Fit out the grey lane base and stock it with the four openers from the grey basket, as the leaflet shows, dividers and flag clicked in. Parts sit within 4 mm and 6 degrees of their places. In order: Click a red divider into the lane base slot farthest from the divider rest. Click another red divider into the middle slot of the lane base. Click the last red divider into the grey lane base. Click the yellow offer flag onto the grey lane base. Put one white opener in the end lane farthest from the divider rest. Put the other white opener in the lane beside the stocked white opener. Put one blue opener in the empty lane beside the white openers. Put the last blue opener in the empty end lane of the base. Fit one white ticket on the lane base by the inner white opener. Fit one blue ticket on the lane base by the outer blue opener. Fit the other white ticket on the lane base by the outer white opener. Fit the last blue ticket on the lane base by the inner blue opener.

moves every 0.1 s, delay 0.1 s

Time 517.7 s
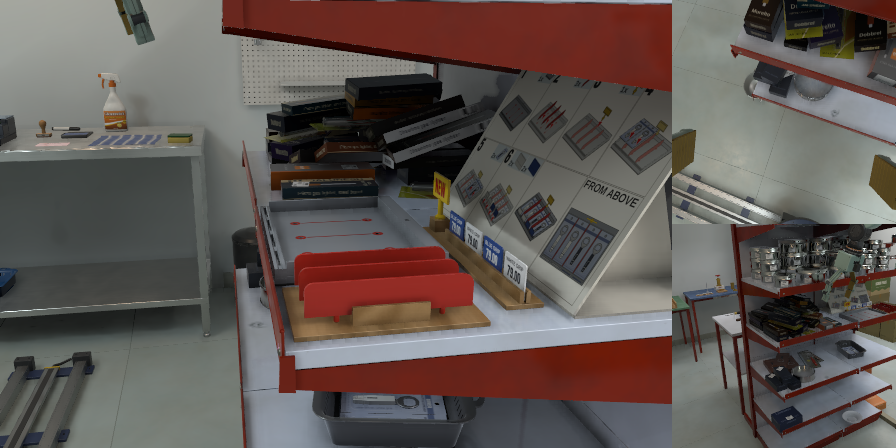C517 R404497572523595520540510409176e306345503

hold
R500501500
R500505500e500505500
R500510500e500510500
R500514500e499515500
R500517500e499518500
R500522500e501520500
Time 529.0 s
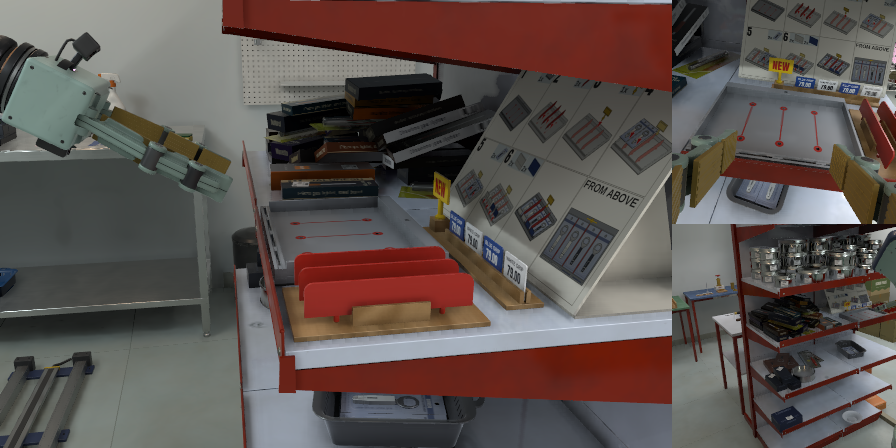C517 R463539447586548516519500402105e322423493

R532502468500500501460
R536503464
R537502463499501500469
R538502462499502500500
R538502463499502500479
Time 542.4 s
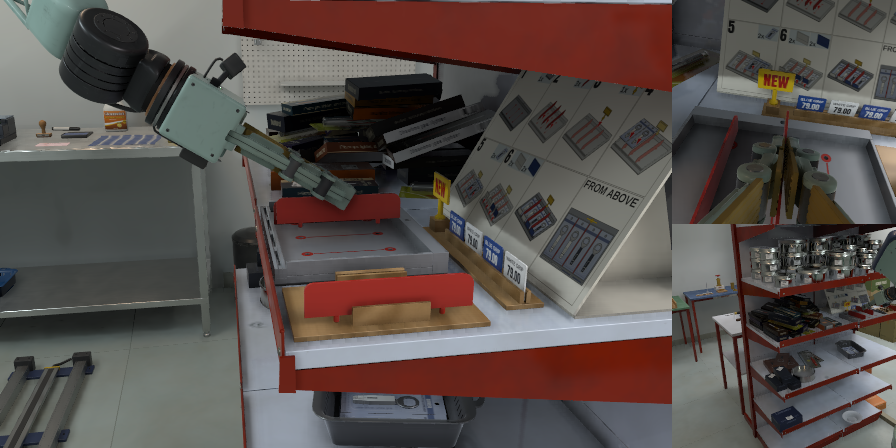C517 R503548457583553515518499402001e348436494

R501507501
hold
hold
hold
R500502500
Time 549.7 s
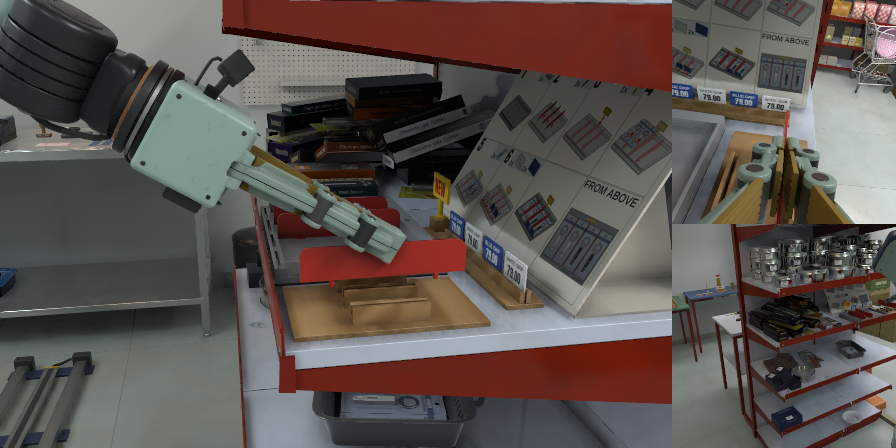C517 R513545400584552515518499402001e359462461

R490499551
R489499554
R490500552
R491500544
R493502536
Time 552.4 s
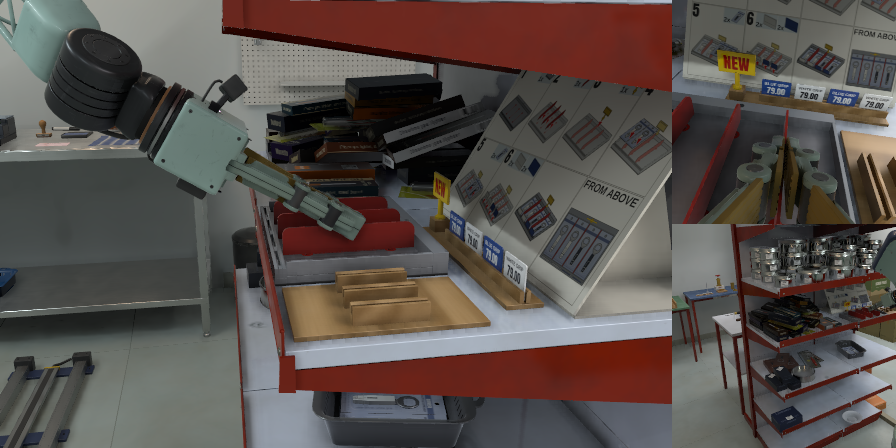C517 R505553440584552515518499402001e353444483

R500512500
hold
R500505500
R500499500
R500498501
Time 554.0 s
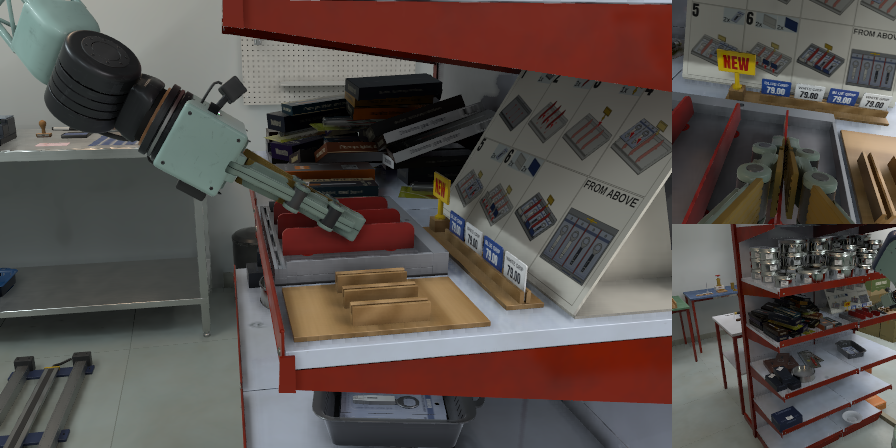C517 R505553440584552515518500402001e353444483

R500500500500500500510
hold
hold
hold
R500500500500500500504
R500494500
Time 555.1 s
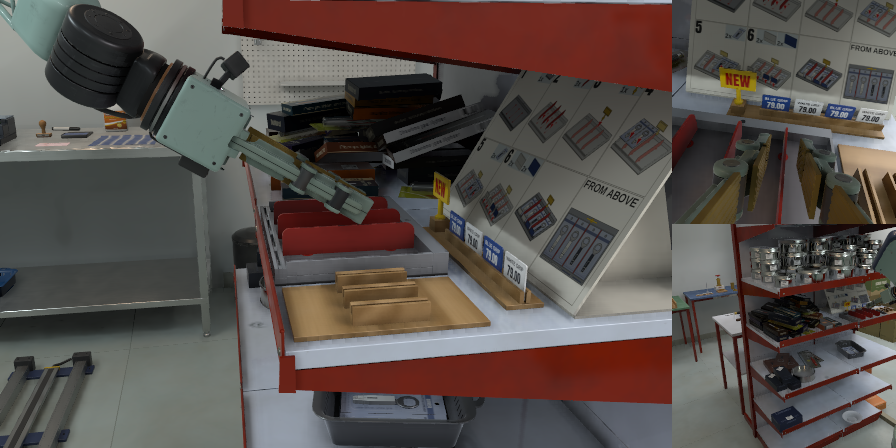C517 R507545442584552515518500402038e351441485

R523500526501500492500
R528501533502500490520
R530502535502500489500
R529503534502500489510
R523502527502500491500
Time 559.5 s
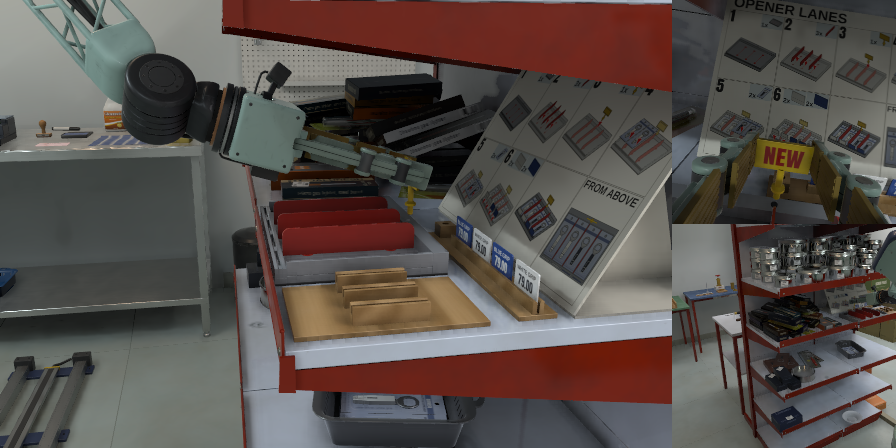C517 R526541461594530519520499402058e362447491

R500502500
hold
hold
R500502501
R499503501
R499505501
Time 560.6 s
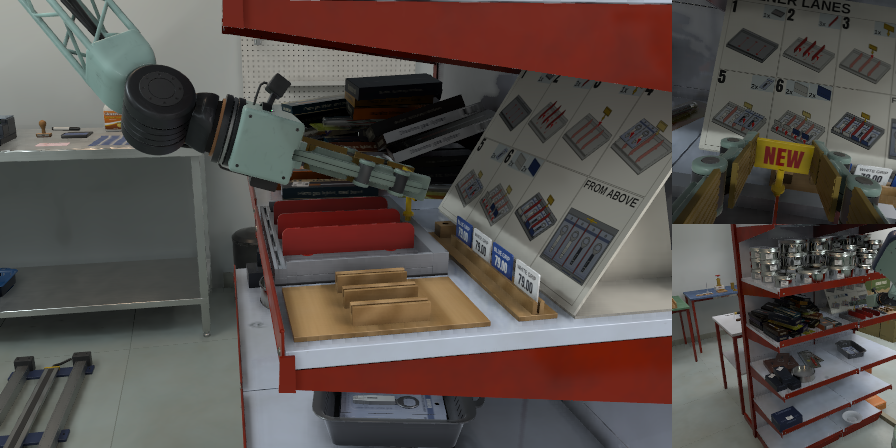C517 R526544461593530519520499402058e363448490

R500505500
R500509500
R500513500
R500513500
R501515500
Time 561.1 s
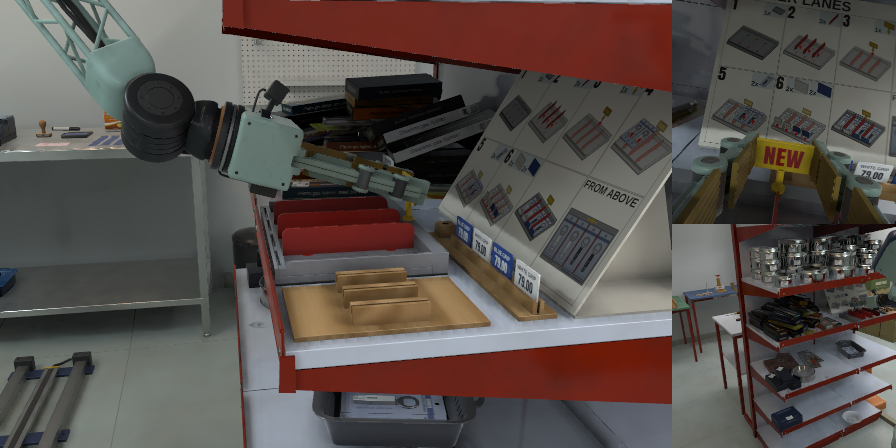C517 R526546461594529519520499402058e364449489

R501513500
R501506500
R501500500
R500498500
hold
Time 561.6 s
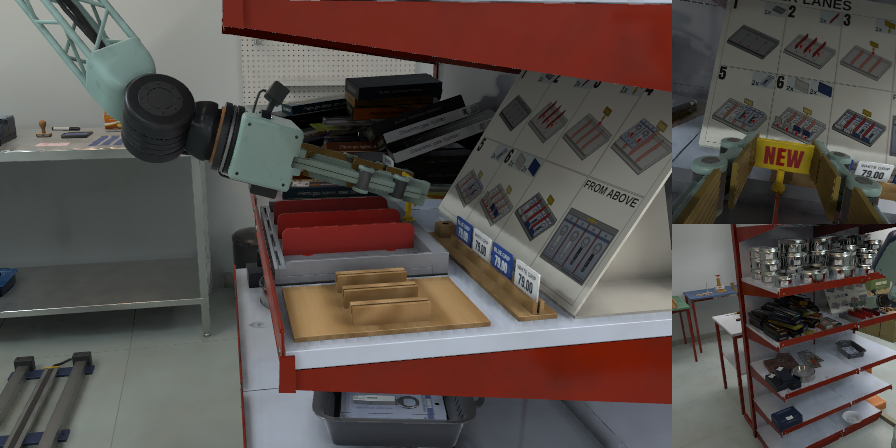C517 R526546461594529519520499402058e364449489

hold
R500500500500500500500
hold
hold
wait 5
R500500500500500500514
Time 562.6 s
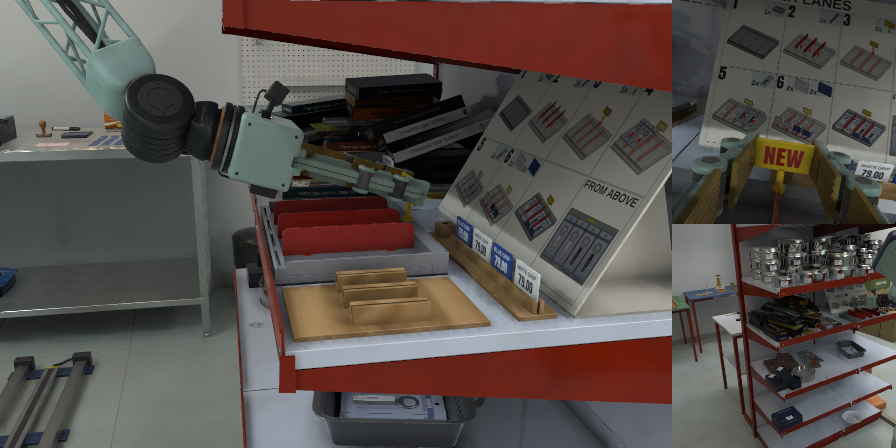C517 R526546461594529519520499402058e364449490

hold
hold
hold
R498499500
R489497498
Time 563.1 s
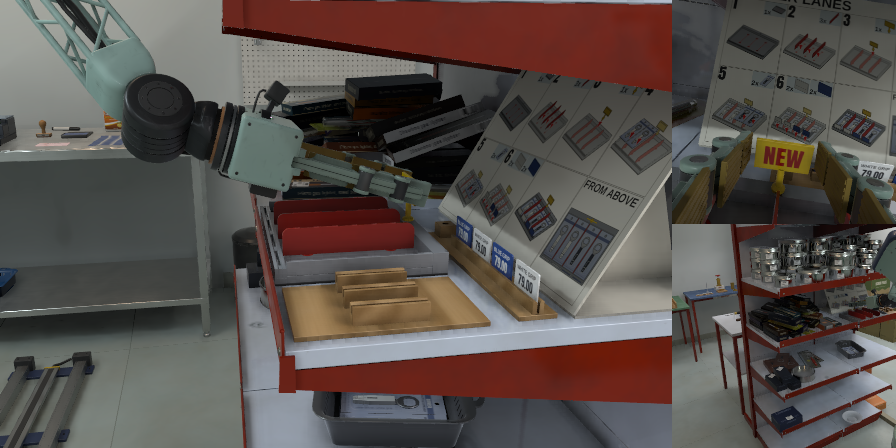C517 R526546461594529519520499402072e364449490

R479494496500500501496
R471494495500501502500
R465497495500502503486
R458500494500504504500
R451502493500505505488
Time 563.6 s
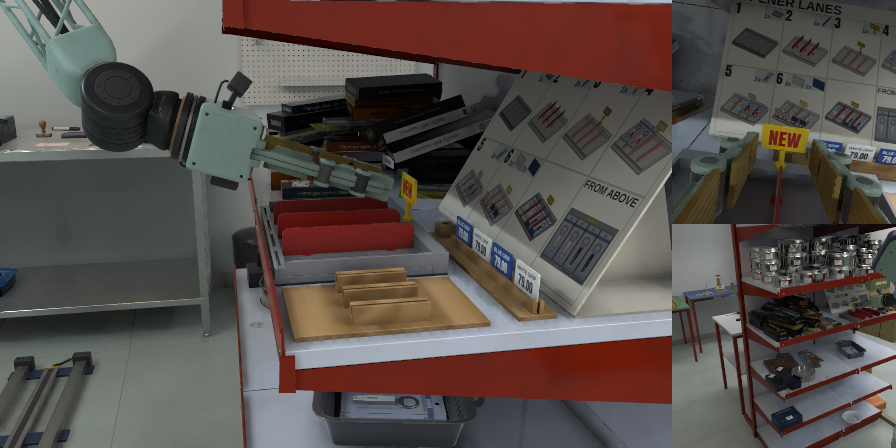C517 R511544459594531516517499401058e356442490

R448503494500505506500
R446503493500506507487
R446503493500506508500
R447505494500505508489
R448513494500505507500
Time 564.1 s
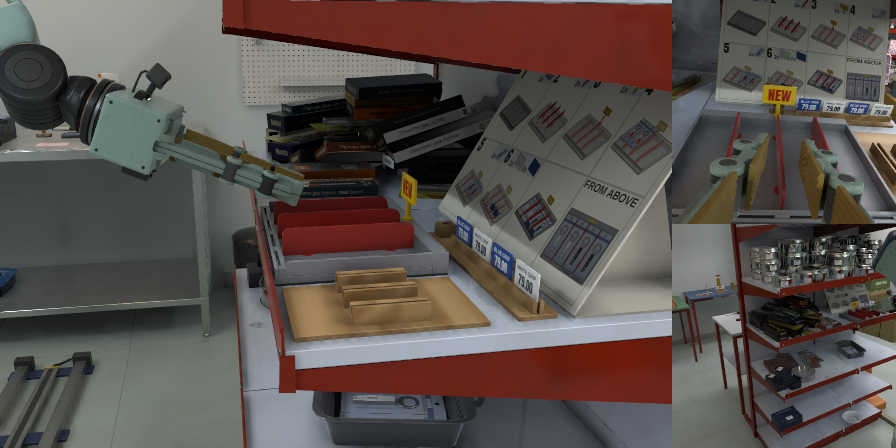C517 R482545455592539505505500400033e337429496

R452522497499505507495
R463535502499504506500
R474546505500503504500
R486554507501501503500
R493555509
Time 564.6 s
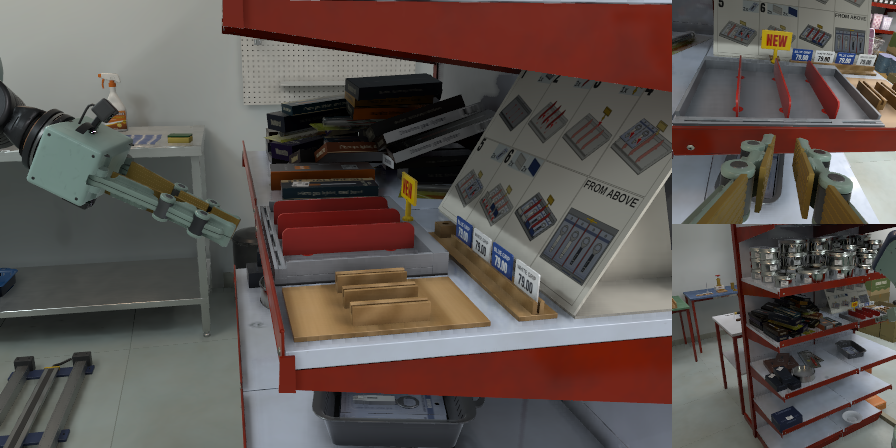C517 R461562455589546497497500400023e330425497

R496555510
R496555510
R496554509
R496555510
R498554510
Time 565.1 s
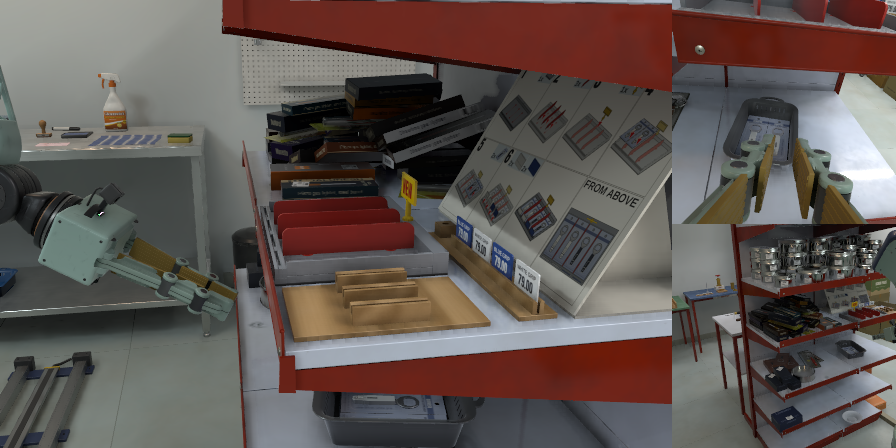C517 R459592460588547498497500400023e349440485

R503553511
R514550512
R525544513
R537532513
R546520512
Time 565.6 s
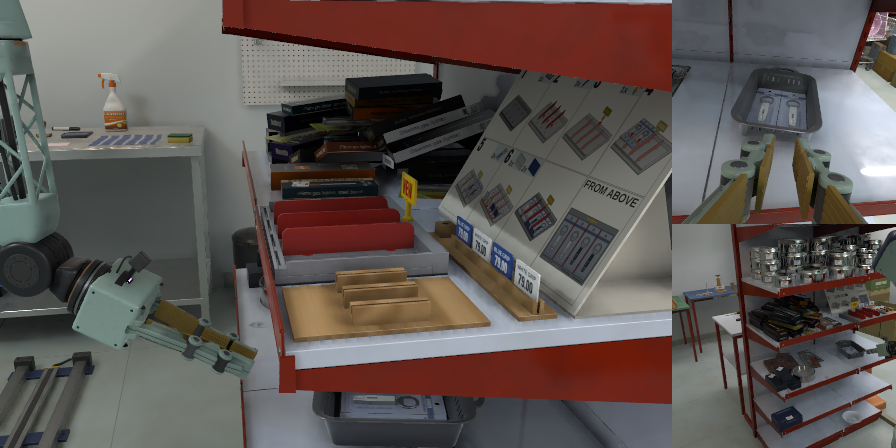C517 R466619466588547498498500400023e371462478

R551510512
R553504511
R553499509
R553499509
R551498509
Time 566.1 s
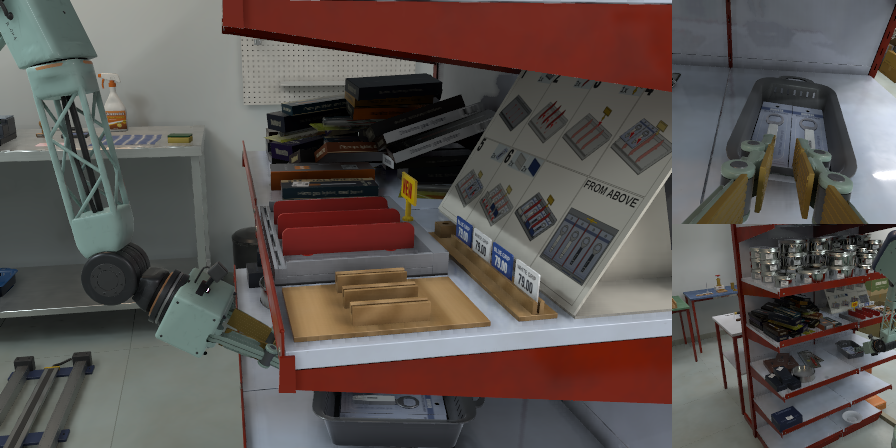C517 R495624472588547499498500400023e385471488

R546499509
R534499506
R522498504
R510497501
R503498500
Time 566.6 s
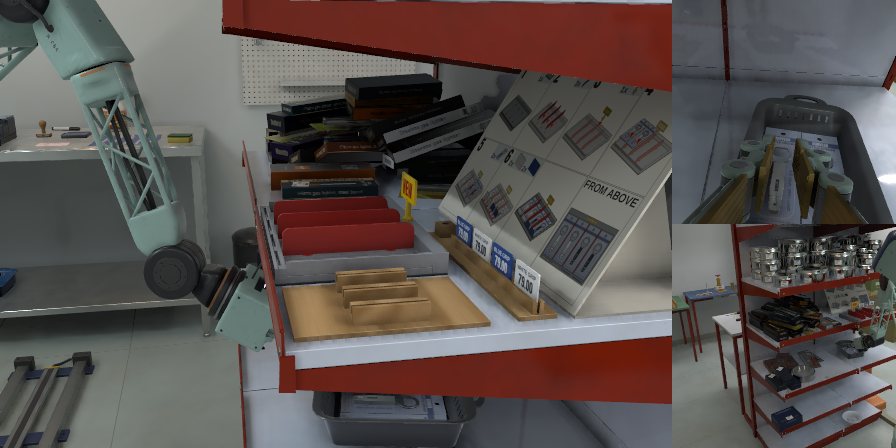C517 R514624476588547498498500400023e392477495

hold
hold
R505505499
R510510499
R514515500
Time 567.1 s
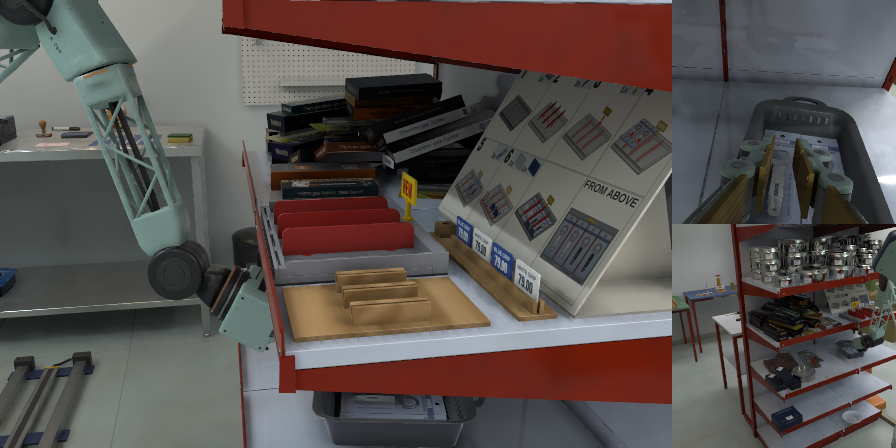C517 R516625476588547498498500400023e393478496

R515515500500501500500
R513517499
R507518500
R503515500
R500512501
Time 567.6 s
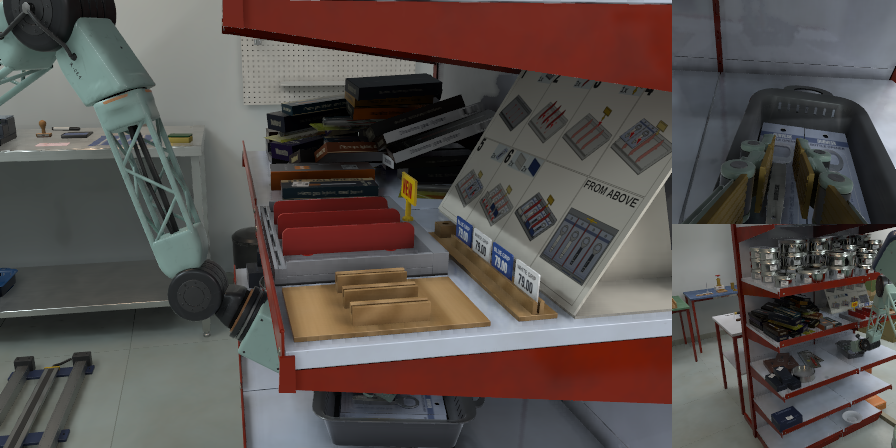C517 R522634476588547498497500400023e399487495

R500506500
R500501500
hold
R500499500500500500477
hold
R500500500
hold
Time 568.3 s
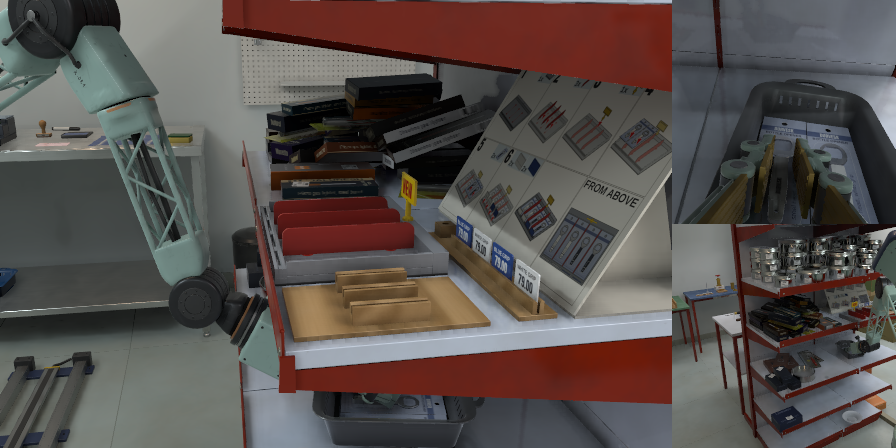C517 R522636476588547497497500400021e400490495

hold
hold
hold
hold
R499490500
R497479500
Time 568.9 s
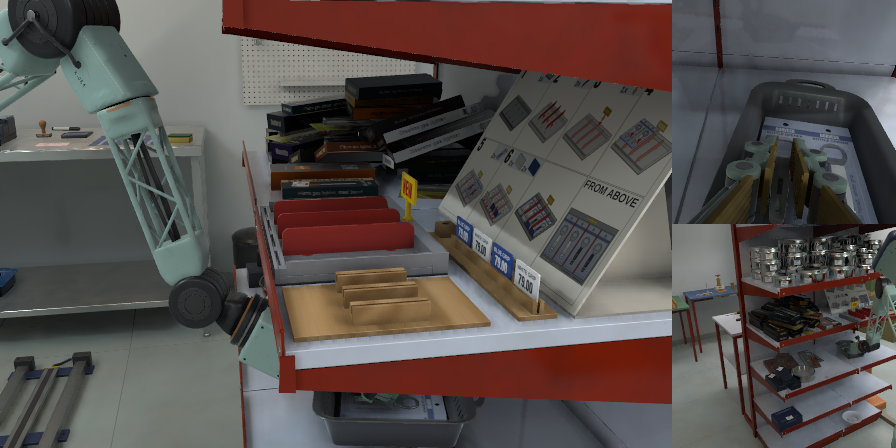C517 R522636476588547497497500400015e400490495

R495471500
R493471500
R485479498
R476491497
R465498495
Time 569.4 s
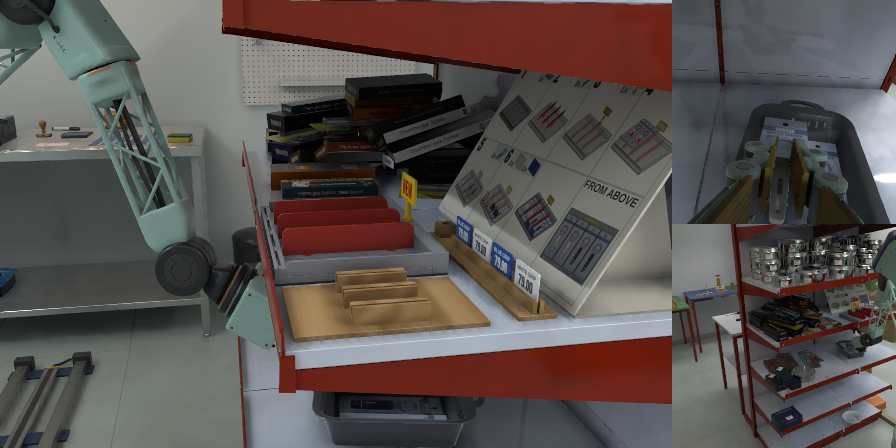C517 R516623475588548497497500400015e393478497

R455499493
R449499492
R448500493500499500500
R447500492
R446499492
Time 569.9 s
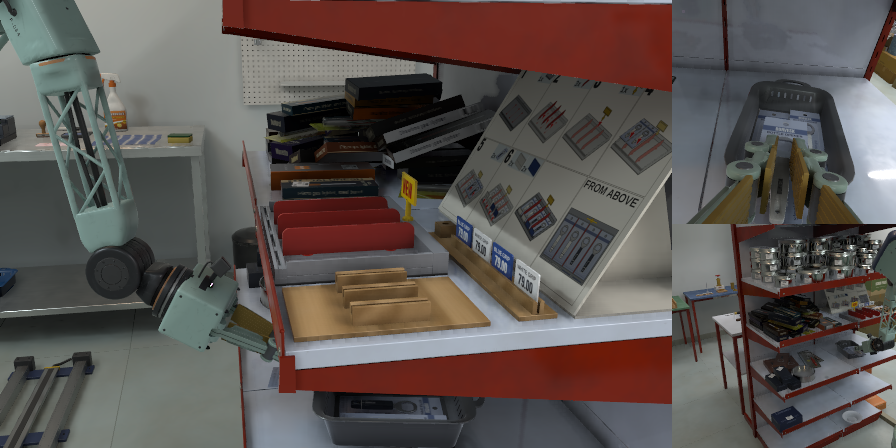C517 R490622472588546496496499400015e385470490

R447500492
R447499492
R447499492
R448495493
R451486494501498500500
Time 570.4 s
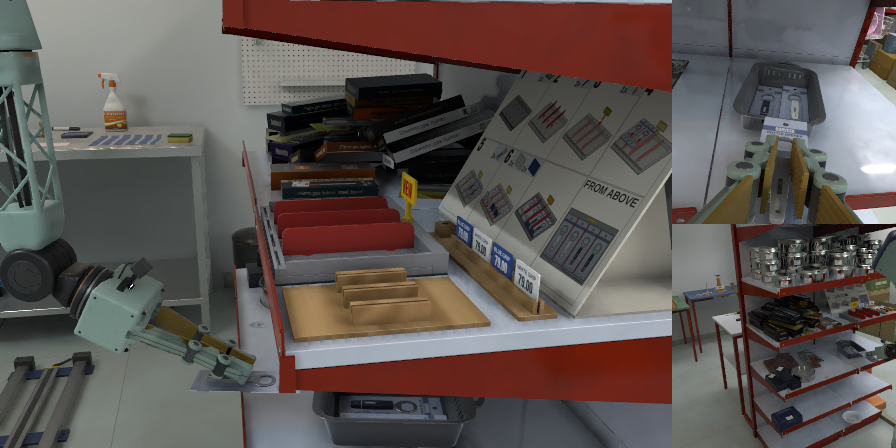C517 R461621467588547496496499400015e374464479

R455476495501497500500
R463465498501496501500
R474456501501495501500
R485449503500495501500
R494447503500495500500
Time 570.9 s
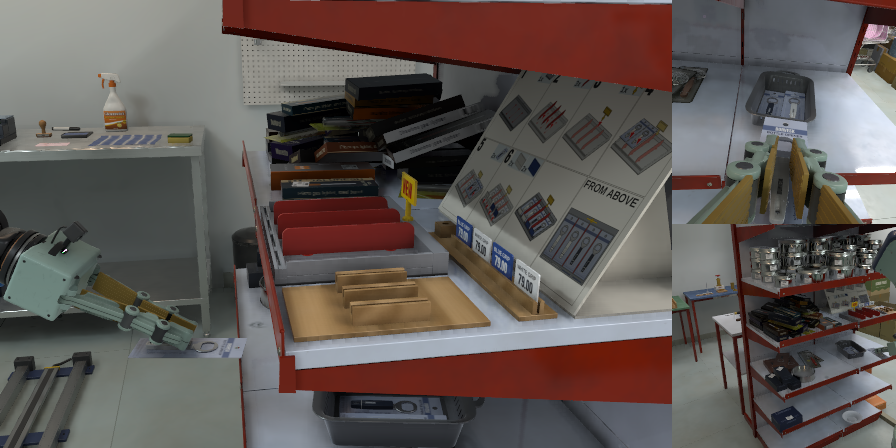C517 R441603466588547501501500400015e354449475

R499445505500495500500
R500446505501495500500
R500445505501495500500
R500446505500495499500
R501446505500495499500
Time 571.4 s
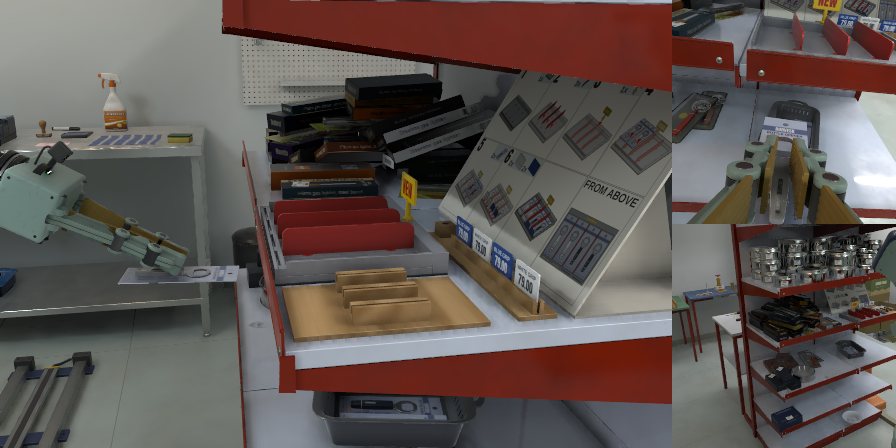C517 R440573469587548509510500400015e330427491

R503447506500495499500
R511450507500495499500
R523456508500496499500
R538471510
R547485510500499498500
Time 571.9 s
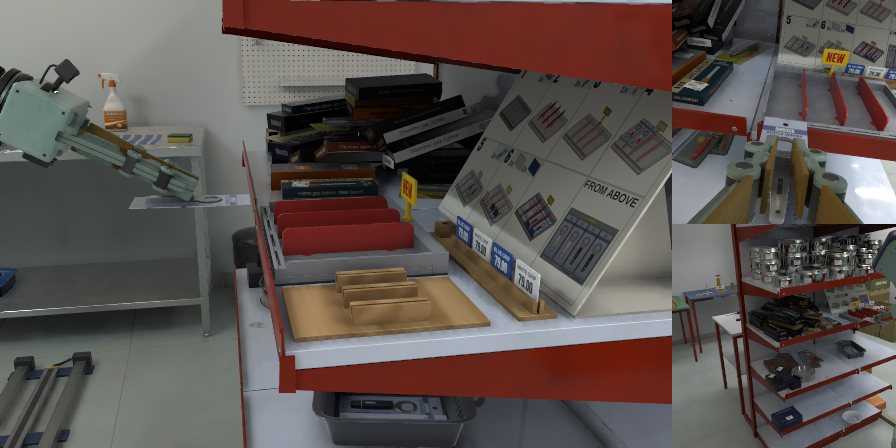C517 R447546473586549516518500402015e313416506

R553496510
R553500510
R553503510
R552503509
R550503509
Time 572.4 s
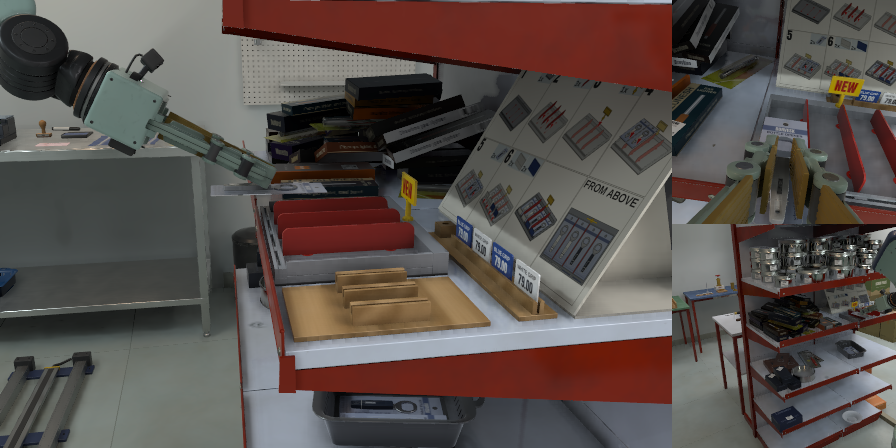C517 R476545478586548517519500402015e328421506

R546503508
R535502507
R523502505
R511501502
hold
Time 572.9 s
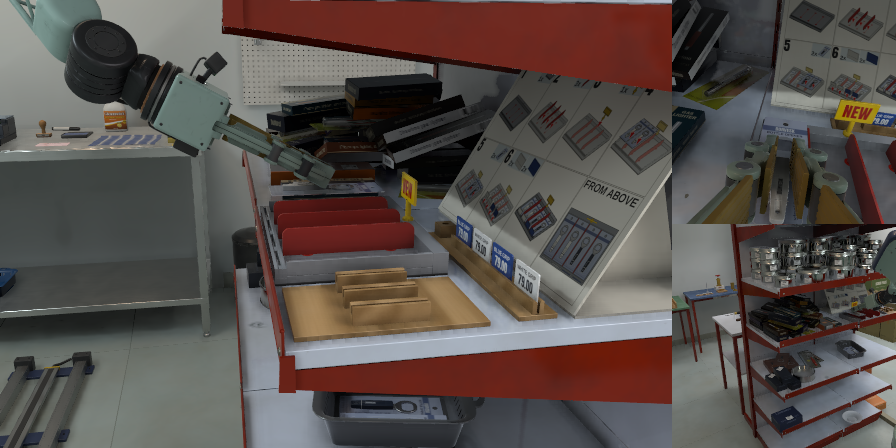C517 R495546482586548516519500402015e341428507

hold
hold
hold
hold
R500504500500500503500
R501507500500500506500
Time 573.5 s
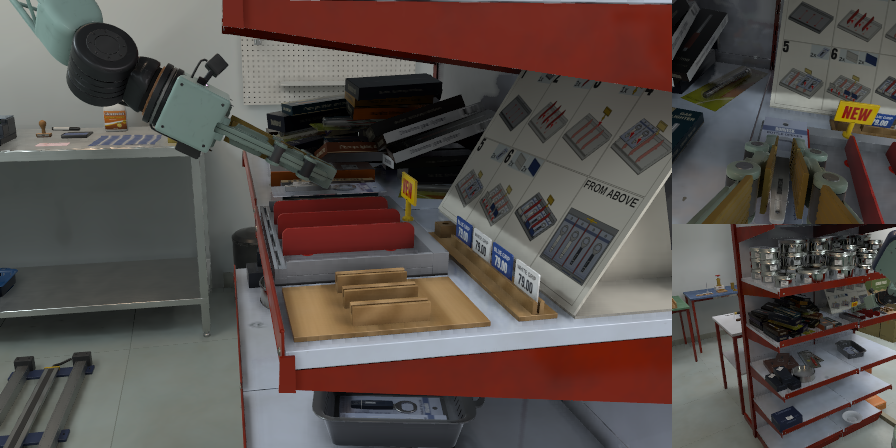C517 R495546482587547516518500402015e342428507

R502509501499500507500
R501509501498500508500
R501509501498500509500
R501510500498500509500
R502510500498500509500
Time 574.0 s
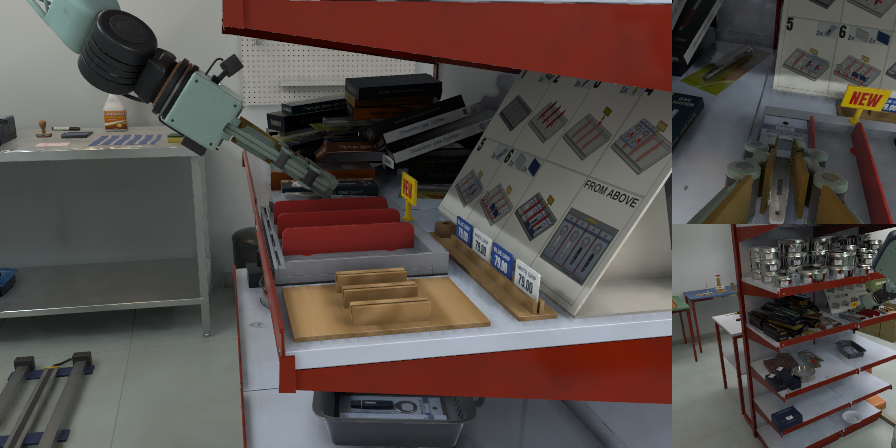C517 R496550482580558516519500402015e344429508

R502510499498500508500
R502510500498500507500
R502510500498501505500
hold
hold
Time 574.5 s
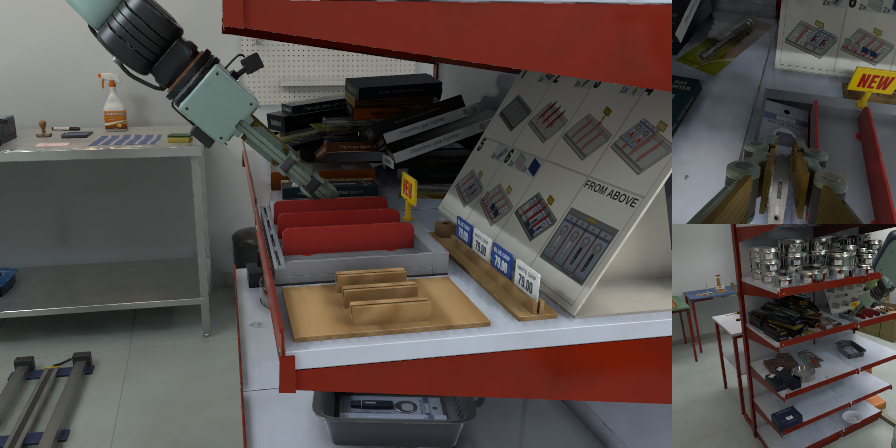C517 R496554482570570514519501402016e346430509

hold
R501501500
R500500500
hold
R500500500500500500510
R500500500500500500503
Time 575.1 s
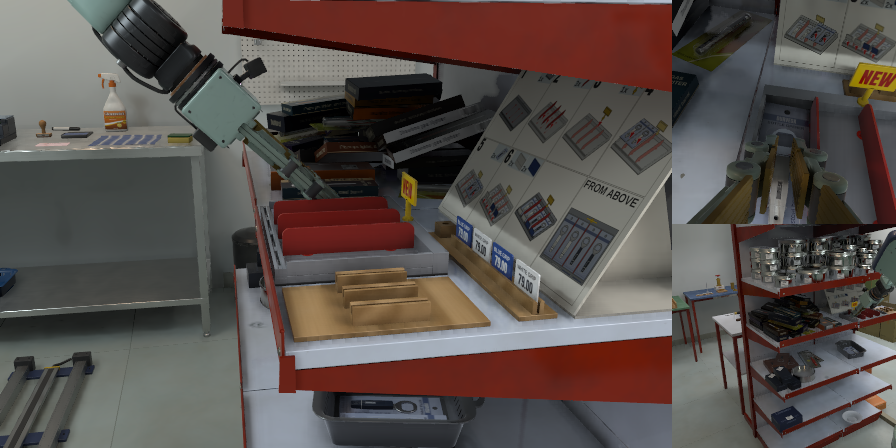C517 R497555482571569513518500402015e347430509

R500498501500499498500
R500494500501499495500
R499490500502500492500
R499486500502500489500
R499485500502500488500
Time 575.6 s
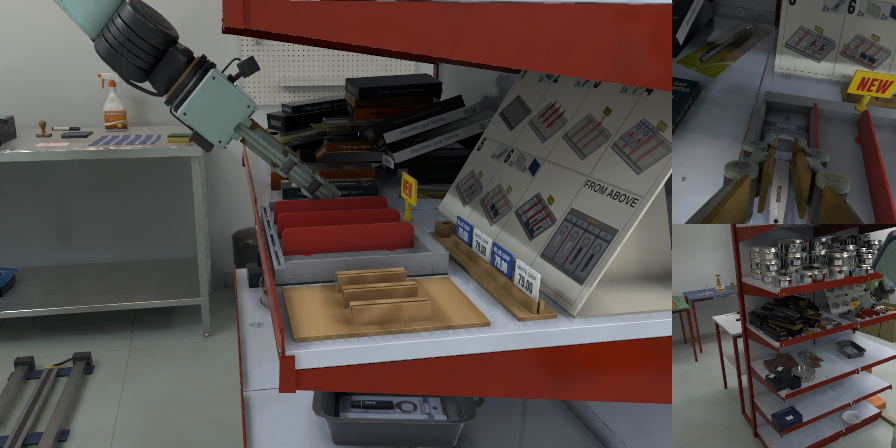C517 R497553482575564515519500402018e345429508

R496486498502501488500
R490487496502501488500
R481490494502503491500
R471495491501505495504
R462499490500506498500
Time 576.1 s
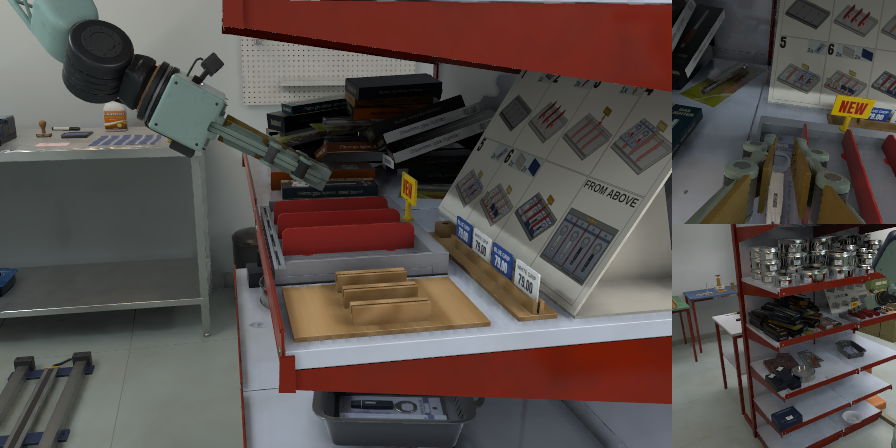C517 R492545481587547514516500401018e339426507

R455502487500507500500
R452506486500507500500
R452513484500508501500
R460526483501507502500
R470537483501505501500
